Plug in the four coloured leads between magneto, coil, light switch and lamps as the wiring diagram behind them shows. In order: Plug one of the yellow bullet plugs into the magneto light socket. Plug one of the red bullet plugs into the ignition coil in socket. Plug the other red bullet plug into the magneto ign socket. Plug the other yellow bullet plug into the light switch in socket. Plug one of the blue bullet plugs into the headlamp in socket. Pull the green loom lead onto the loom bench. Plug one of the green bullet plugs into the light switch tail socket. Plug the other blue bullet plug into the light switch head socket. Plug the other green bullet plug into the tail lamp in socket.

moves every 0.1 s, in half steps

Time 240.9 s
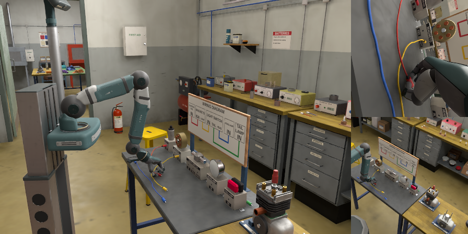C515 R475682613536589471565498576002t517534605i518558606m506543572e452546608

R500474498m500500497
R501448512494490501500t502517491i503485492m500500497
R501426532481474506500t501513494i502488494m500500497
R504434563471456509500t501509496i501491496m500500497
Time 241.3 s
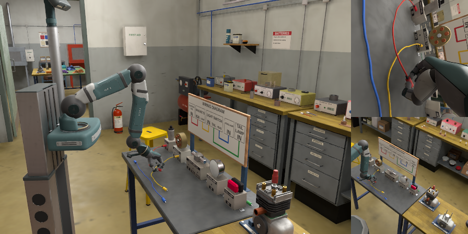C515 R475672615537588469559504581001t518534606i519558608m506543568e447535608

R507464593463442511500t501509495m500500497
R510490611461434510500t502511494i502489494m500500497
R511500622461430510500t502513492i503488492
R507504623463430509500t502515491i503486491m500501498
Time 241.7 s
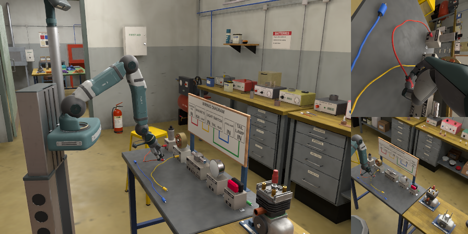C515 R478668636546581465517531594001t518535606i520558608m506543564e437527619

R504504625463430509500t502517490i501484490
R510508626463430509500t503517490i499483489m500501499
R521512624465432509500
R531520601473446508500t504518489
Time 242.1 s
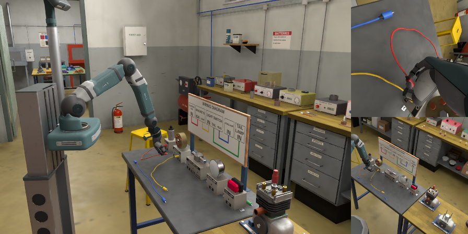C515 R482669661558576470470553579002t516535606i519558608m506545563e433533630

R540526572483468506500i503482488
R536524540492486503500
R526516521
R513508507
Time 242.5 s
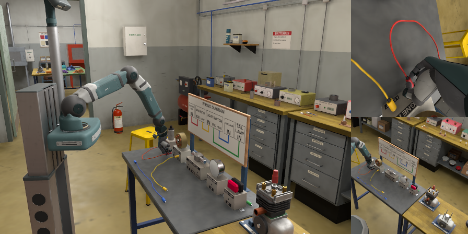C515 R489674671560575473457559568002t516535606i518558608m506545563e435543635

R506502503t504514492i503486491m500501499
Rt503510494i502489493m500501498
Rt503508496i502492495m500501499
hold
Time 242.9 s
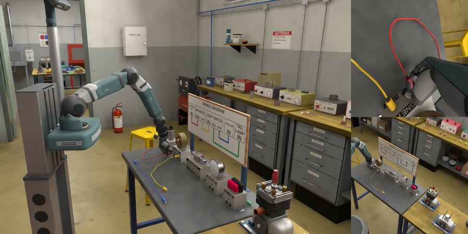C515 R490674672560575473457559569003t518534606i518558608m506546561e435544635

Rt501508496m500500501
hold
hold
R504500500504502496500
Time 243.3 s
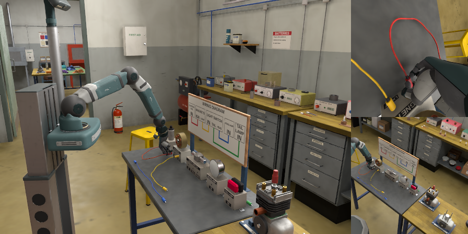C515 R490674672560575473457559569003t519534606i519558608m506546562e435544635

R510500503507502495500
R514500505
R514500505502500498500
R512500503
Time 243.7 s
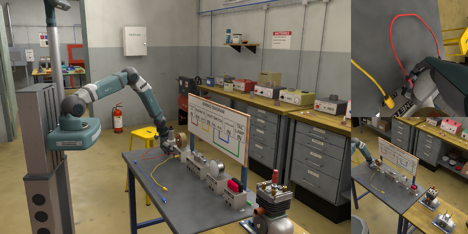C515 R492674673562574474460558571003t519534606i519558608m506546562e436544635

R508498503
R508498503t500509495i501491495
R508500503500500500500t500511494i501490494
R508500503t500513493i502488493
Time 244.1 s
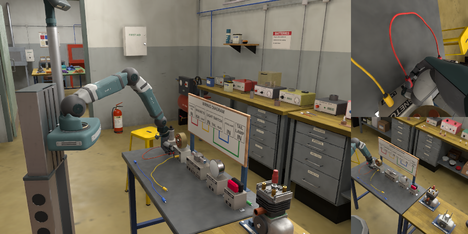C515 R493674673562574474460558571003t519534606i519558607m506546562e436545635

R508498505t501515492i503486492
R510498505t500517490i503485490
R510500505t501519489i503483489
R512500505t500519489
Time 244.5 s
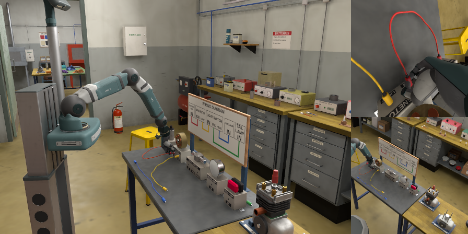C515 R494674674562574474460558571003t520534606i519558607m506546562e436545635

R512498505
R514498505t500519489i504482489
R517496508
hold
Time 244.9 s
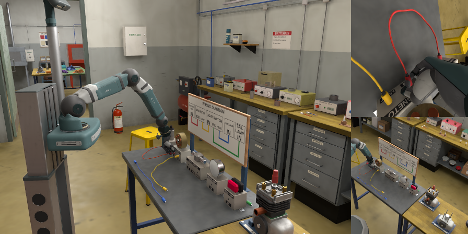C515 R495674674562574474460558571001t521536606i518558608m506546562e437546635

hold
hold
R506496503t499510495i502490495
R502496500t500500499i500499500
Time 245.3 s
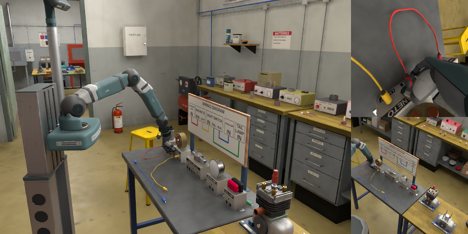C515 R495674674562574474460558571001t521535606i518558608m506546562e437546635

R500496500t500498500i500502500
R496494500t500495502i499504500
R486480499500498500500t498489500i499511499m500499503
R472462493t497490501i499512499m500498507
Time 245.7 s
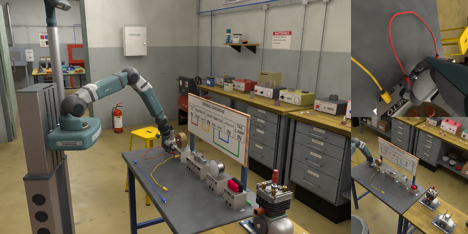C515 R493671674563574475459558570012t521528607i517565608m506545564e436544635

R458438476504504498500t497494500i499508499m500498507
R450426451510516497500t498498499i500502500m500499507
R462446412514532497500t498500499m500500505
R479476380518546496500m500500504
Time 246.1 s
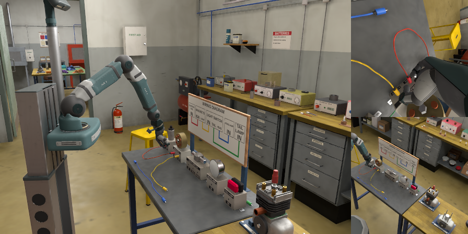C515 R485659661560575472472553580017t518524606i517570607m506543572e431528629

R493496363520554496500
R497500359523556494500
R497500359523558494500
R497500357523558492500
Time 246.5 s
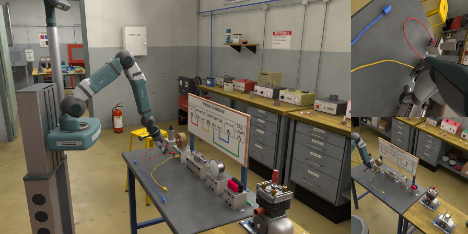C515 R483659636551577463504541591017t517524606i517570607m506543574e434521616

R497500357523560492500
R499500357523562490500
R499498355523562490500
R498500353523564488500
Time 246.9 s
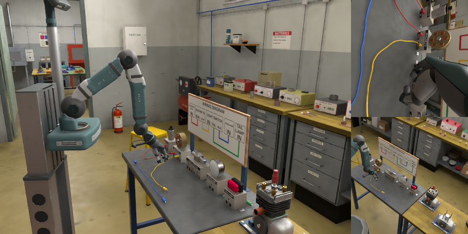C515 R481659605537582457550521584017t517524606i517570607m506543574e439520601

R497504355523564486500
R499514359523562486500
R503538386519552486500
R506560414515540489500
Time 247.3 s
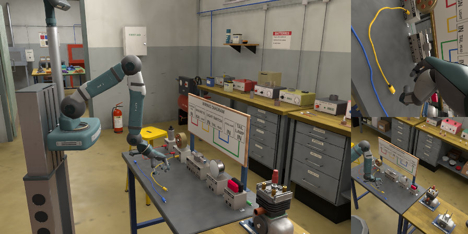C515 R481662582528586457579505561017t517524606i517570607m506543574e446526584

R507558450507522493500
R504542476
R501520492
hold
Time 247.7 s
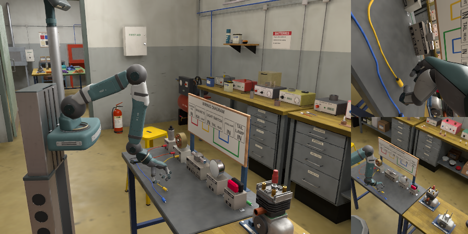C515 R481671576526587457585500553017t517524606i517570607m506543574e452536580

R502500498500500500500
hold
hold
hold
R504520498t500502500i500498500
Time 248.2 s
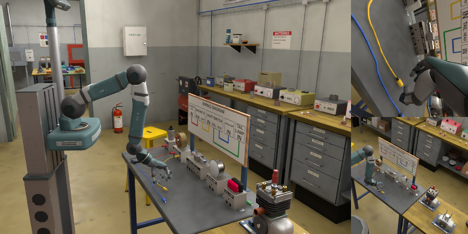C515 R482672575526587457585500553017t517524606i517570607m506543574e452536579

R510538497t501508498i501493498m500500498
R511542495t500503499i500497499m500500501
R507534495500502500500t500509497i501492497m500500498
R503524494t500498501i500499501m500500501
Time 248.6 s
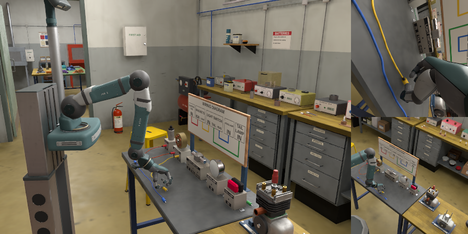C515 R483679574526586457585500552009t517530605i518565606m506543573e455543579

R502516496t500504499i501494498m500500498
R500510498t500497501i500500501m500500501
Rt500498501i499503501m500500502
R500500500
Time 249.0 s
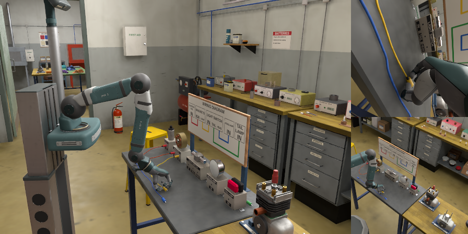C515 R483681574526586457585500552008t517530605i518562606m506543573e456546578

hold
Rt500504501i500496501
R500500500i500496501
R500502500i500495500
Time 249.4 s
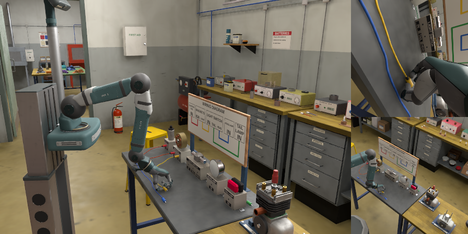C515 R484681574526586457585500552008t517530607i518563608m506543575e456546578

Rt500503500i501495500
Ri501495500
Ri500495500
Rt500501498i500497498m500500499
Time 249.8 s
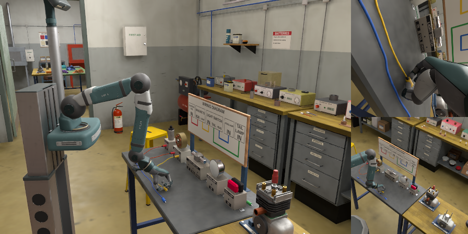C515 R484681574526586457585500552003t517533607i518559608m506543575e456546578

R498502498t502509494i502491494m500500497
R498488498t502516490i503485490
R500466502498498502500i503486491m500500497
R505442513489486505500t501512495i502488494m500500497
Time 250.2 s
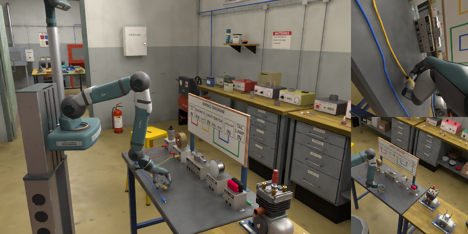C515 R484679574526586457585501552000t518535605i519558607m506543572e455543579

R507428529479470510500t501508497i501491496m500500497
R515444554471452513500t500507498i500492497m500500497
R523470576466442517500i499492496m500500497
R528492589464436517500t501509496i501490494m500500497
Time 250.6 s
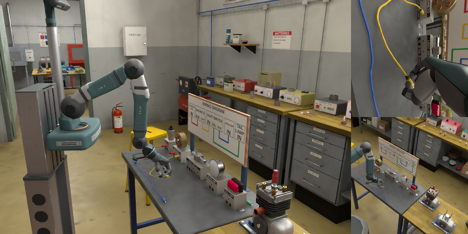C515 R487667584533580450565519574001t518535606i518558608m506543568e448529587

R528502591464434517500t501511494i502488493m500500497
R528504593464432515500t502513493i503486492m500500497
R527504595467432513500t502515492i504485490
R525504595467432513500t502517490i504483488m500501498
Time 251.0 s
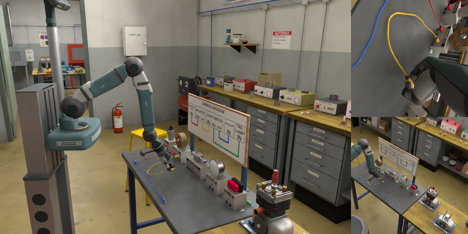C515 R493668599547572450527542586000t518535606i518557608m507543565e446529599

R527504595469432511500t502518490
R538510592469432511500m500501499
R544518584471436511500m500501499
R548524565479454508500
